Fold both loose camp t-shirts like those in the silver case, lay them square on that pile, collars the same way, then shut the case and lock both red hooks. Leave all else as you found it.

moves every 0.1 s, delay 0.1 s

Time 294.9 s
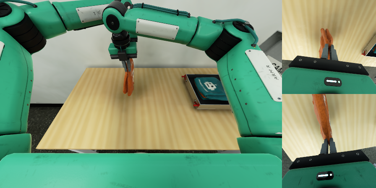C550 R485569353506599509600494499007e573526333 L486569389506600495600494499007e416517327 E500550

R518472511500500497500e506474490 L518472510
R516477509e506479491 L516477509501500498500
R513484506500500499500e505484493 L513483506
R509488504500500499500e503489495 L509488504500500499500
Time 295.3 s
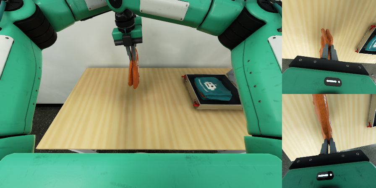C550 R492557358510599508599490499007e576514329 L492557395510599495600490499007e426514328 E500550

R505493501e501494497 L504494501
hold
R500499499
L500499499
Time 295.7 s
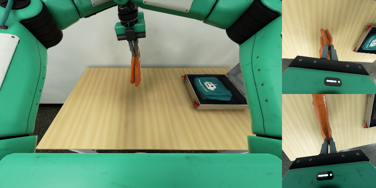C550 R495554359511599508599489499007e577510327 L495554396510599494599490499007e430513328 E500550

hold
hold
hold
hold
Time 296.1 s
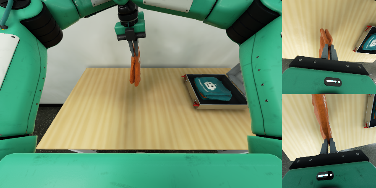C550 R495554359511599508599489499007e577510327 L495554396510599495599490499007e430513328 E500550

hold
hold
hold
hold
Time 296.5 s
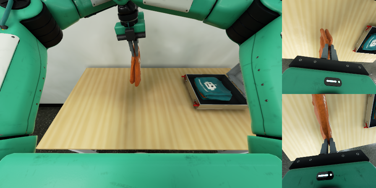C550 R495554359511599508599489499007e577510327 L495554396510599495599490499007e430513328 E500550

hold
hold
hold
B500496500
B500489500
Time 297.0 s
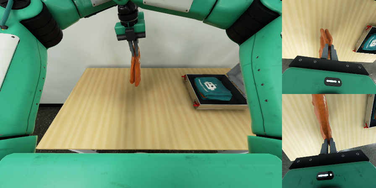C550 R495554359511599508599489499007e577510327 L495554396510599495599490499007e430513328 E500550

B500480500
B500470500
B500461500
B500454501
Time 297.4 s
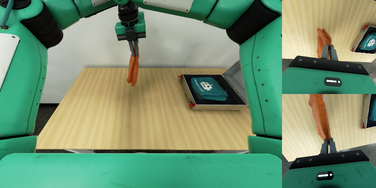C550 R495554359511599508599489499007e576510327 L495554396511599495599489499007e429513328 E500550

B500447501
B500441500
B500436500
B500432500
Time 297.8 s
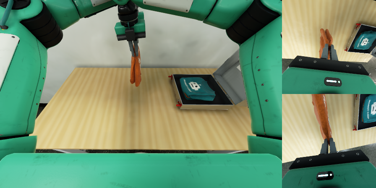C550 R495554359511599508599489499007e574510327 L495554396511599495599489499007e427513328 E500550

B500430500
B500429500
B500430500
B500432500
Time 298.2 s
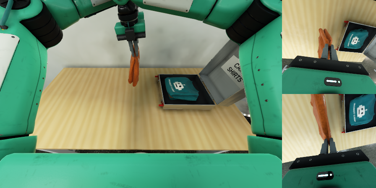C550 R494554359511599508599489499007e573510327 L495554396510599495599490499007e426513328 E500550

B500434501
B500438501
B500444500
B500451500
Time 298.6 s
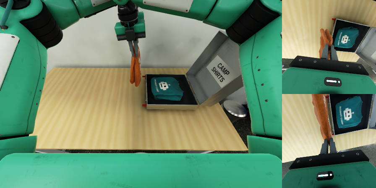C550 R494554359511599508599489499007e573510327 L495554396510599495599490499007e426513328 E500550

B500457500
B500466500
B500475500
B500484500
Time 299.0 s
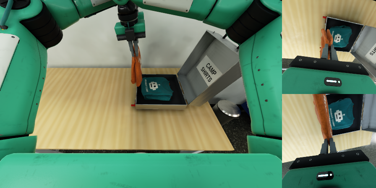C550 R494554359511599508599489499007e574510327 L495554396510599495599490499007e427513328 E500550

hold
hold
hold
B500500500
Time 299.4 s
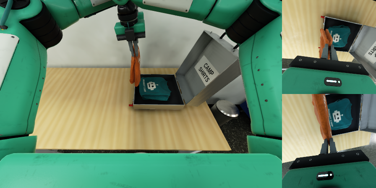C550 R494554359511599508599489499007e577510327 L495554396510599495599490499007e430513328 E500550

hold
hold
hold
hold
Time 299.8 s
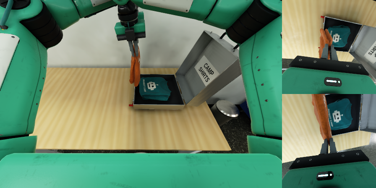C550 R494554359511599508599489499007e577510327 L495554396510599495599490499007e429513328 E500550

hold
hold
hold
hold
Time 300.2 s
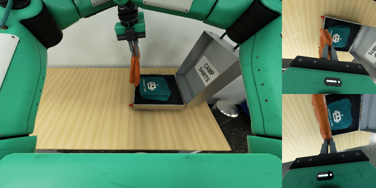C550 R495554359511599508599489499007e577510327 L495554396510599495599490499007e430513328 E500550

hold
hold
hold
hold
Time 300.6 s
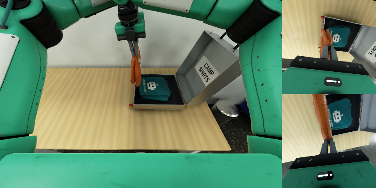C550 R495554359511599508599489499007e577510327 L495554396510599495599490499007e430513328 E500550

hold
hold
hold
hold
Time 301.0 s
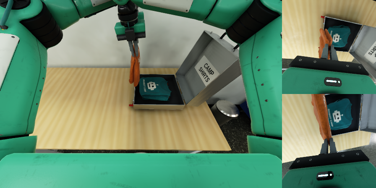C550 R494554359511599508599489499007e577510327 L495554396510599495599490499007e430513328 E500550

R507499498500500499500 L506499498500500499500
R514499498500500498500 L514499498500500498500
R523499498500500496500e514496496 L524500497500500496500
R531500497500500495500e517486490 L531500497500500495500
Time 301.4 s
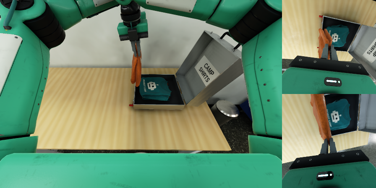C550 R498554359513599508599487499007e579510326 L499554396512599494599488499007e432514328 E500550

R536500497500500494500e522488489 L536500497500501494500
R539501496500500493500e523494491 L540501497501501493500
R539502497500501493500e521489488 L540502497501500492500
R539502498500501493500e520487486 L539503497500500492500
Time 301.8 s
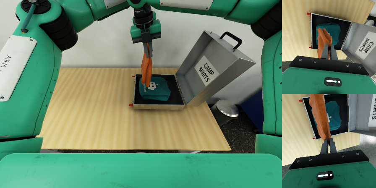C550 R514555358522597508598478499006e588506322 L514555395521598495598479498007e439516330 E500550

R538502497500500492500e520493489 L538502497500500492500
R538503497500500492500e517492489 L539503498500500492500
R538506497500501492500e515489487 L538506498500500492500
R538507498500501492500e515493489 L538509498500500492500
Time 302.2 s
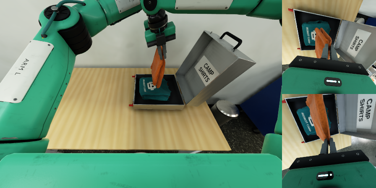C550 R530557358532594508595468498006e597501316 L531557395532595494595468499007e449520330 E500550

R537510498499500491500e514497491 L537510498501500491500
R536512498499500491500e510493489 L536513498501500491500
R533513498500500492500e509494491 L532513498500500492500
R529512498500500493500e510500495 L529513497500500493500
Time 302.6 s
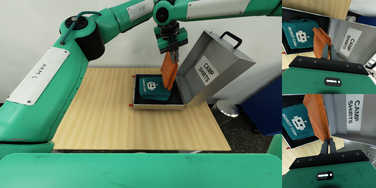C550 R546562358543590508590457498006e603497311 L547562395543590494590457498007e458525331 E500550

R522510498500500494500 L522510498500500494500
R515507498500500495500 L514508499500500495500
R506503498 L506502498
hold
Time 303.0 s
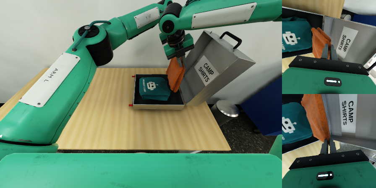C550 R555566357550586508587450498006e607497309 L556566395550587493587450498007e464530331 E500550

R499498499 L498498498
R499498499
hold
hold
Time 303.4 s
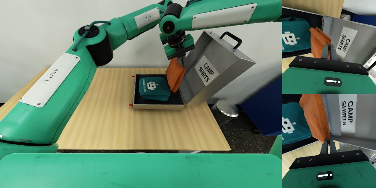C550 R555566357550586508586450498006e607498309 L556566394550586494587450498007e464531331 E500550

hold
L498499498
hold
hold
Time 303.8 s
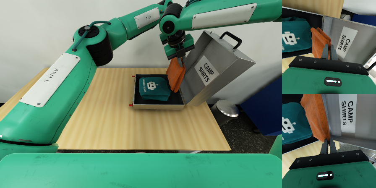C550 R555566357550586508586450498006e607498309 L556566394550586494587450498007e464531331 E500550

hold
hold
hold
hold
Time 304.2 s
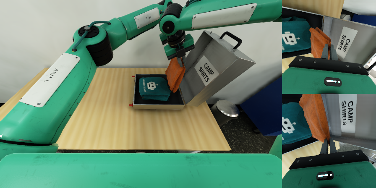C550 R555566357550586508586450498006e607498309 L556566394550586494587450498007e464531331 E500550

hold
hold
hold
hold
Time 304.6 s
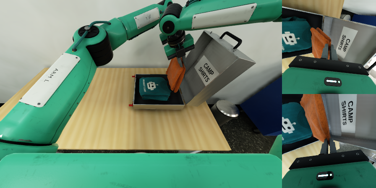C550 R555566357550586508586450498006e607498309 L556566394550586494587450498007e464531331 E500550

hold
hold
hold
hold
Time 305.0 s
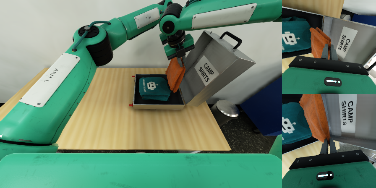C550 R555566357550586508586450498006e607498309 L556566394550586494587450498007e464531331 E500550

R501502499 L500502498
R502506499 L502506498
R503511499 L503510498
R504514499 L503513499
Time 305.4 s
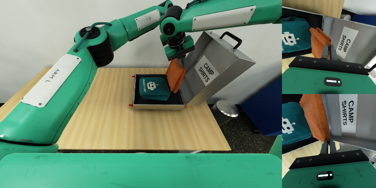C550 R556568358550586508587450498006e608498309 L557568394550586494587450498007e464531331 E500550

R502518499 L501517499
R499521498 L499521499
R495523499 L495523498
R491522499e491508511 L491522498
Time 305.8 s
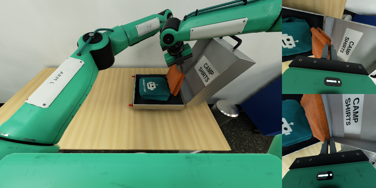C550 R557577357550586508587450498006e609502311 L558577394550586493587450498007e464535332 E500550

R486518499e486506511 L485518499
R481515499 L481514499
R478512499 L477511499
R476511500 L475511499
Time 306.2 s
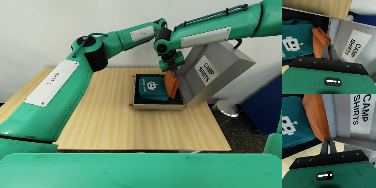C550 R551584357550586508586450498006e604504315 L552584394550586494587450498007e456539334 E500550

R476512500 L476512499
R477513499 L477514499
R479514499500499499500 L479514499500500499500
R479515500e476507512 L479514499
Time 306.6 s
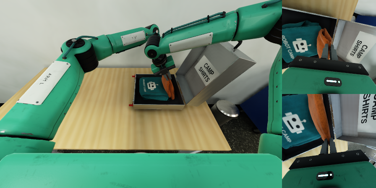C550 R542590358550586507586450498006e596507321 L542590395550586494586450498007e446541336 E500550

R479516499501500498500 L479515499500500498500
R480515499501500498500 L480516499
R480515500500500498500 L480516499500500498500
R481515500500500498500 L481514500500500498500
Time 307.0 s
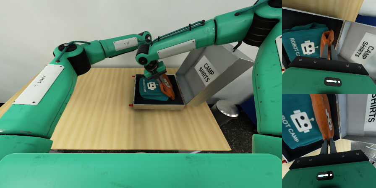C550 R533597358553585508585447499006e586511325 L534598395552585494585448499007e436545336 E500550

R480515499500500498500 L480515499500500498500
R480515499 L479514499500500498500
R480514500500500499500 L479514499
R480514500 L480514499500500499500
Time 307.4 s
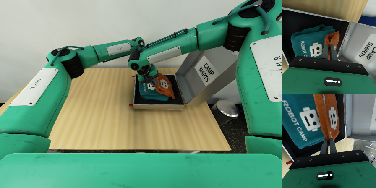C550 R525604358555583508584445499006e576516329 L525604395555584494584445499007e427550336 E500550

R479514499501500499500e474512506 L480514499500500499500
R479514499501500498500e473512505 L479514500500500498500
R479513499e475512504 L479513499
R481513499 L480512499
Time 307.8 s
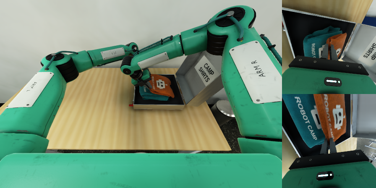C550 R516611358557582508582443498006e566520332 L516611395556582494583444499007e419554334 E500550

R484511500500500499500 L483511499500500499500
R486509500 L486509499
R489507499 L489506500
R493504499 L493504499
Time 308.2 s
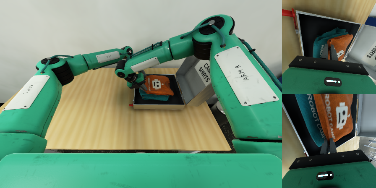C550 R509615358558581508582442498006e558525333 L509615395557582494582443499007e413557333 E500550

hold
R500500499 L499500499
hold
hold
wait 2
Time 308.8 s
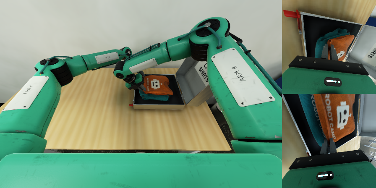C550 R508616358557582508582443498006e556527333 L508616395557582494582443499007e412558332 E500550

L502499499
R502499499
hold
hold
hold
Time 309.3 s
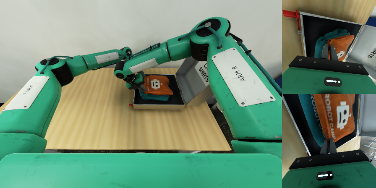C550 R508616358557582508582443498006e556527333 L508616395557582494582443499007e412558332 E500550

hold
R498499499 L498499499
R495499499 L495499499
R492500498 L492500499
R491500498500499500500 L492500499
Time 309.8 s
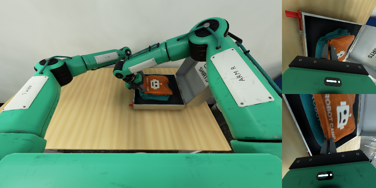C550 R506616358557582508582443498006e555527333 L507616395557582494582443499007e411558332 E500550

R491500499 L493500499
R493500499 L494499498
hold
L499499499
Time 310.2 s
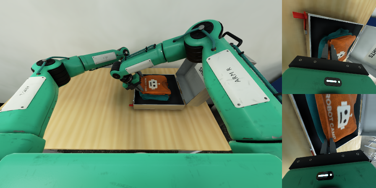C550 R503617358557582508582443499006e552528333 L504617395557582494582443499007e409558331 E500550

hold
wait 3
R500499499500500500517 L500499499501500500517
hold
hold
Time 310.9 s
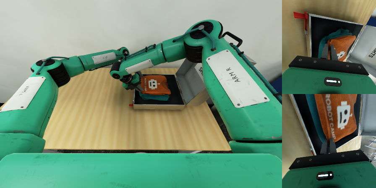C550 R503617358557582508582443499006e552528333 L504617395557582494582443499014e409558331 E500550

R501499499
hold
hold
hold
hold
hold
hold
hold
hold
hold
hold
hold
hold
hold
hold
hold
hold
L501499499
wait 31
R498495499 L498496499
R495491499 L495492499499500500500
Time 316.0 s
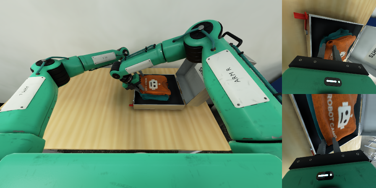C550 R503617358557582508582443499023e552528333 L504617395557582494582443498024e409558331 E500550

R492486500500501500500 L491486498
R489482500e491494497 L489482498
R487478499500500502500e492490496 L487477499500501502500
R487476499500500504500e498494498 L487475499500501504500e498481500
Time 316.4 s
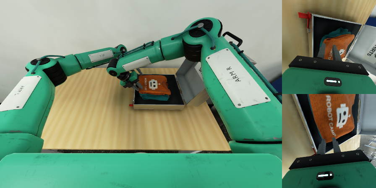C550 R499612358557582507582442498023e549526332 L500612395557582494582442499024e406556330 E500550

R494474498500500506500e508487497 L494474500500500506500
R503474497500500508503 L503473501500500508500
R512474495501500509500 L512474503500500509500
R518477492500500509500 L519476505500500510503
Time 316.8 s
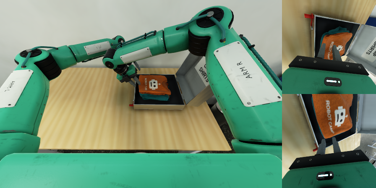C550 R496601358551586508586449499026e553520330 L497601396551586493586449498024e407547330 E500550

R521484491500500509500 L522484506501500509500
R523493491500500509500 L523492506501500509500
R524498491500500509500 L523498506500500509500
R525499490500501508503 L525498506500500508500
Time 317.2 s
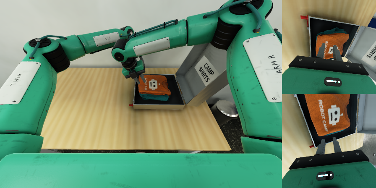C550 R504595355539592508592461499026e569515329 L505595399539592494592461498027e420539334 E500550

R525499490500501507500e535498494 L526498505501500507500
R523499491500500506500 L524499505501500506503
R518499493500500504500 L519499504501500504500
R513499495500500503500 L513499502500500503500
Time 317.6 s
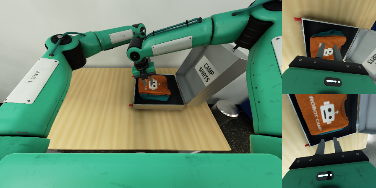C550 R514595351528596508596472498029e585513327 L515595402528596494596471498030e437538335 E500550

R506499497 L505499501
L501499499
hold
hold
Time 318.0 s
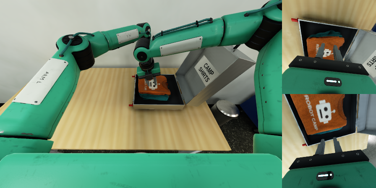C550 R518595350525596508597475498029e590514325 L519595403526596493597474498030e443538335 E500550

hold
hold
L499499499
R498500499 L497499499 B500500499
R496500499500499500500 L494499499501499500500 B500500496
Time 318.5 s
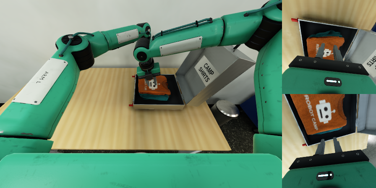C550 R518595350526596508597474498029e590514325 L519595403526596494597474498030e443538335 E500550

R494499500 L491499500 B500500494
R492498500500498500500 L489499500500498500500 B500500492
R490499500500498500500 L488500499 B500500490
R489499500500498500500 L485499499500498500500 B500500488
